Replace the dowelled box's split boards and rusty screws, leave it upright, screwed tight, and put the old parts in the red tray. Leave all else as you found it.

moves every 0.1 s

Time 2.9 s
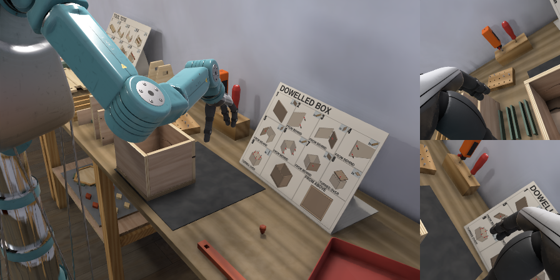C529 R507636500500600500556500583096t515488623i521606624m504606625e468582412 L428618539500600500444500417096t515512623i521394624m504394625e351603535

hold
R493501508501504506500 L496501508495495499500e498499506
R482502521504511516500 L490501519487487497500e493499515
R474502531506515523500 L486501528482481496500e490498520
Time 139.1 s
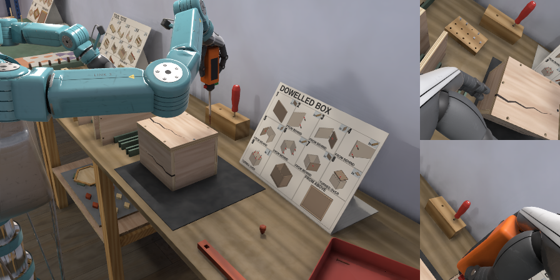C529 R502604531499600508565494576034t524522624i520572625m504570624e478583441 L433627548554543428465434434096t515512623i521394624m504394625e329593588

R527491461502511498500
R529499456502512498500
R529506457503513498500e501503459
R529509457503513497500
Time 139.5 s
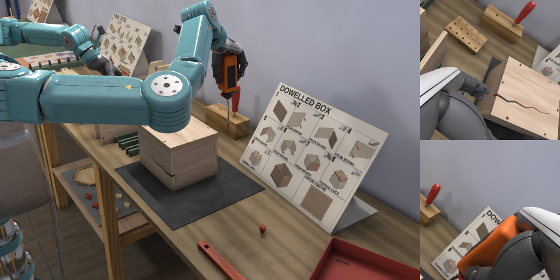C529 R514604513504599512577489563034t524522624i520572625m504570624e479584426 L433627547554543428465434434096t515512623i521394624m504394625e329593588

R529511457502512497500
R529511457502512498500t500536486
R529511457503512498500
R529511457503512498500
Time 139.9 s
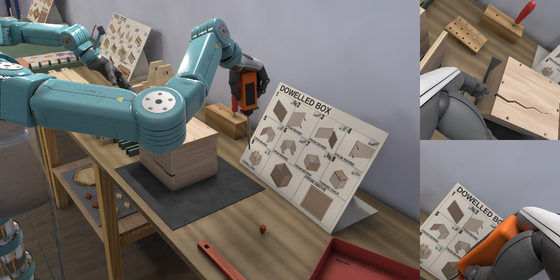C529 R527610495510598515586484548034t524522624i520572625m504570624e478586411 L433627547554544428465434434096t515512623i521394624m504394625e329593588

R529511457502512497500
R529510457502513497500
R529510458502513497500
R529510458503512498500
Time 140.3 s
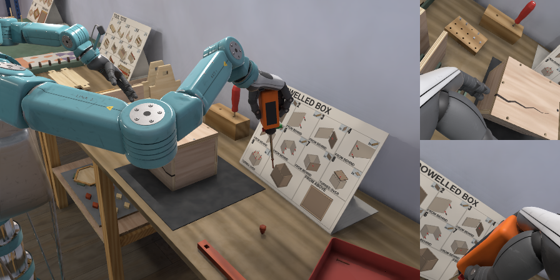C529 R539614477517597516593479531034t524522624i520572625m504570624e474587400 L433627547554544428465434434096t515512623i521394624m504394625e329593588

R529511457503512498500
R529511457502513497500
R529510457502513497500
R528510458503512497500t501536487
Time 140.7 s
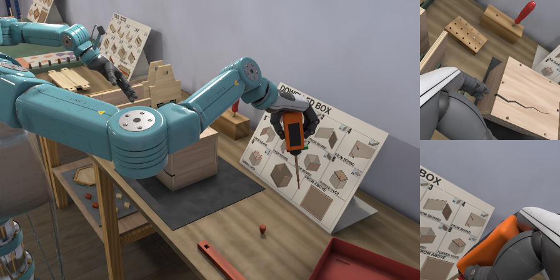C529 R552619459523596516596475513034t524522624i520572625m504570624e471587392 L433627547554544428465434434096t515512623i521394624m504394625e329593588

R529510457503512497500
R529511458503512497500
R529510457502513497500e498499496
R528510458502513497500e500499499
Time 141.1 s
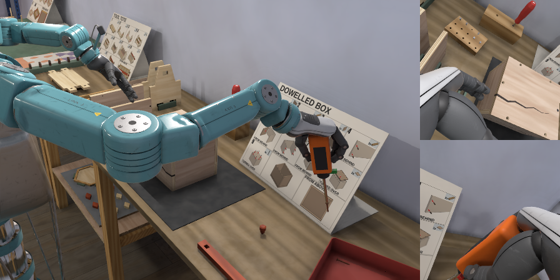C529 R565624441530594515596471494034t526522624i520572625m504569624e469587389 L433627547554544428465434434096t515512623i521394624m504394625e329593588

R528510458503513497500e502501502
R528513458503512497500
R527517460502511498500
R525525464502511498500
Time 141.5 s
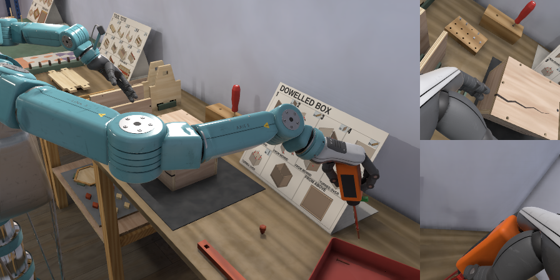C529 R576631423535593513592469477034t526522624i520572625m504569624e470589391 L433627547554544428465434434096t515512623i521394624m504394625e329593588

R519535473501509498500
R511545485501505498500
R504542494
R500528498
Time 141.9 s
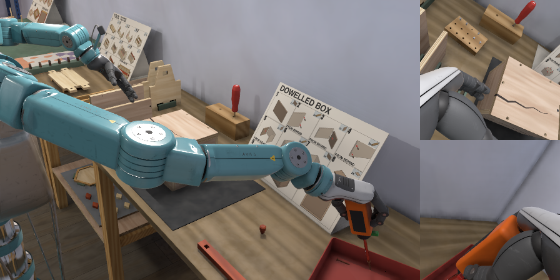C529 R581647417537592512590467471034t526522624i520572625m504569624e472596397 L433627547554544428465434434096t515512623i521394624m504394625e329593588

R499514500
R499509501
R500510502
hold
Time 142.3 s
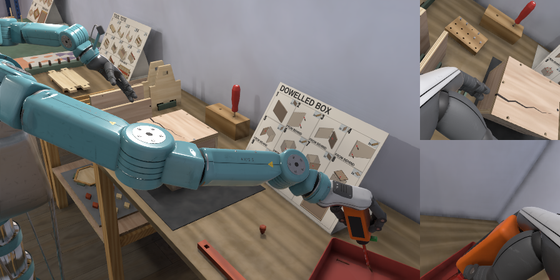C529 R581650417538592512589466470034t526522624i520572625m504569624e472598399 L433627547554544428465434434096t515512623i521394624m504394625e329593588

hold
hold
R499498500
hold
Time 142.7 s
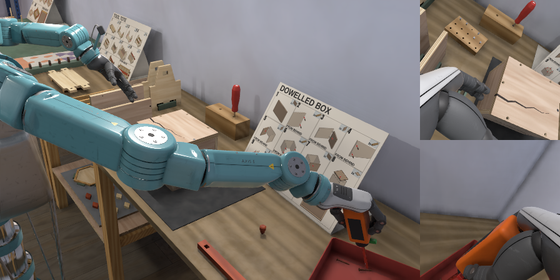C529 R581651417538592512590467471034t526522624i520572625m504569624e472599400 L433627547554544428465434434096t515512623i521394624m504394625e329593588

hold
hold
hold
hold
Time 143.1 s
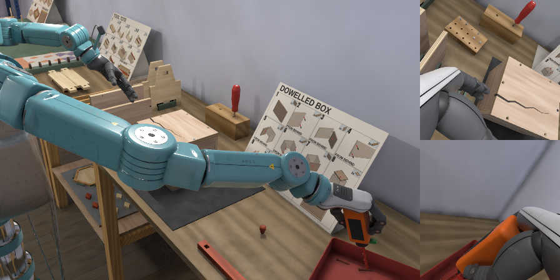C529 R581651417538592512590467471034t526522624i520572625m504569624e472599400 L433627547554544428465434434096t515512623i521394624m504394625e329593588

R500488501
R498478503
R486472514499497501500
R474472527498493503500
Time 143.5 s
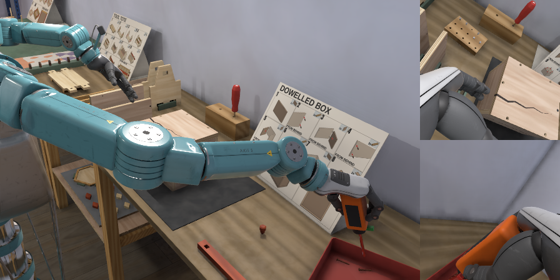C529 R577643421536592512591468474034t526522624i520572625m504569624e471595395 L433627547554544428465434434096t515512623i521394624m504394625e329593588

R467474535498490504500
R465477537498489504500
R464481538498489503500
R464483539498490503500
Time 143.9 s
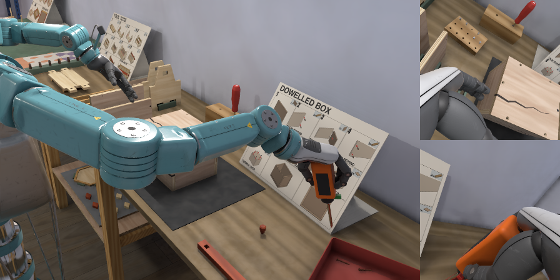C529 R563634437530594514595471488034t526522624i520572625m504569624e468590387 L433627547554544428465434434096t515512623i521394624m504394625e329593588

R464484539498490504500
R464484539498489504500e500492498
R463485539497489504500
R463484539497489504500
